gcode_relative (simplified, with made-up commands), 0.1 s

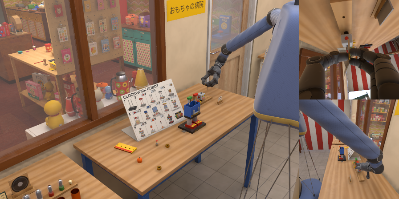R 619 -660 129, 22 78 -58, -91 38 16, 0, tips 0 -12 158, 15 9 160, -15 10 160. Base. Camera 21 1373 1000, 43 -80 -42, -89 -45 -5

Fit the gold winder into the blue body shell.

G91 G1 X0.4 Y14.5 Z6.3 A1.7 B6.9 C-2.4 S0.0
